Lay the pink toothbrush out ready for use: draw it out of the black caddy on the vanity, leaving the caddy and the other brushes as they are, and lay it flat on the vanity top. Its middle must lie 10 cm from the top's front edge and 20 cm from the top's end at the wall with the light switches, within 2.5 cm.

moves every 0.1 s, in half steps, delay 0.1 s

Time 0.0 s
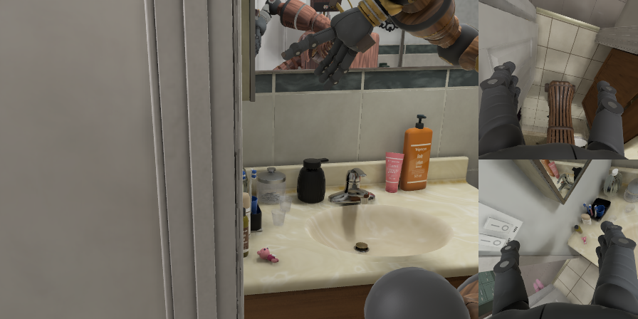C517 R535521487429566525561540569126t500425645i523574647m500574647r477574647e632514529 L533613324500600500470500595126t500576645i523426647m500426647r477426647e613583335

hold
Ri500503499r500503499
Ri500511495r500511495
Ri500517491r500517491
Ri500521487r500521487
Ri500517489r500517489
Ri500512492r500512492
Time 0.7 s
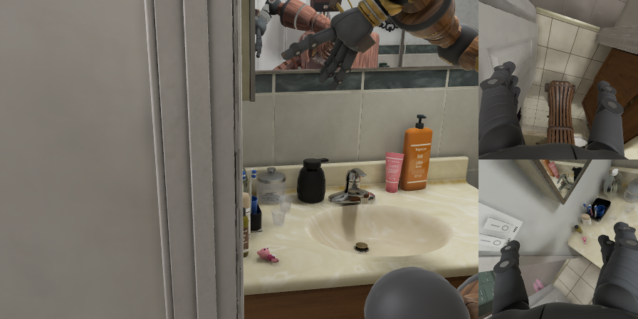C517 R535521487429566525561540569126t500425645i523592637m500574647r477592637e632514529 L533613324500600500470500595126t500576645i523426647m500426647r477426647e613583335

Ri500508494r500508494
hold
Rt500501500m500499500
R499508502502500496500t500509500m500491500
R496520503502500492500t500512500m500488500
R494542503504498484500t500511500m500489500
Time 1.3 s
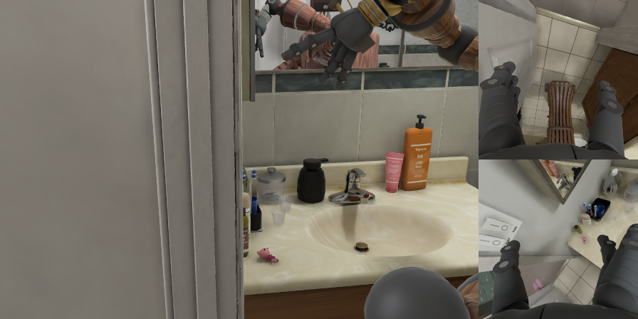C517 R535522487430567525562539569126t500427645i523603629m500571647r477603629e633513529 L533613324500600500470500595126t500576645i523426647m500426647r477426647e613583335

R488564505506498476500t500509499m500490499
R486582508507496470500t500508499m500489499
R486594508507496467500t500507500m500489500
R487602511505496466500t500506500m500488500
R488602514504494468500t500507500m500487500
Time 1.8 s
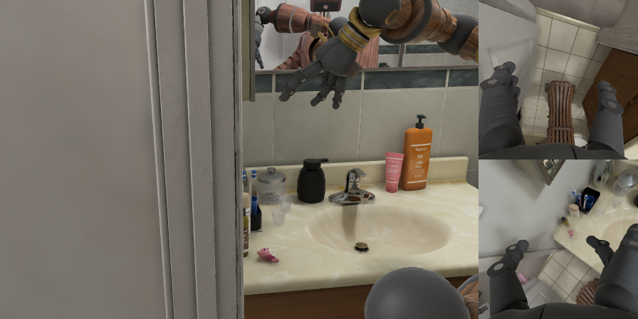C517 R533541488446580528567520572094t500441645i523603629m500553646r477603629e630506526 L533613324500600500470500595126t500576645i523426647m500426647r477426647e613583335

R488602514502492471500t500508500m500488500
R489602517498492474500t500509500m500488500
R485600524496490477500t500509500m500488500
R479596530495484479500t500509500m500488500
R470586543495478484500t500509500m500495500
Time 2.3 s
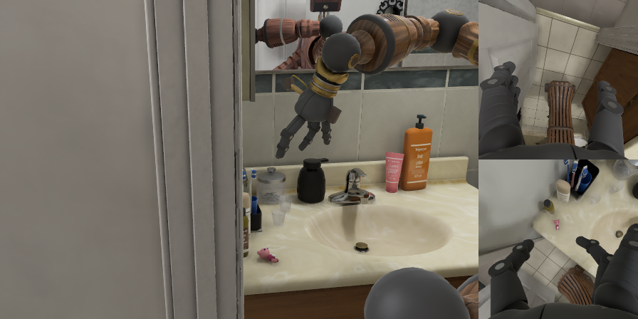C517 R529570493467591525564502577067t500451645i523603629m500535647r477603629e621507523 L533613324500600500470500595126t500576645i523426647m500426647r477426647e613583335

R460570556493472487500t500509500m500495500
R454548568494468494500t500511500m500497500
R451526573495466502500t500511500
R453510574497464505500t500512500
R455502574500464509500t500504499i500499500m500491498r500499500
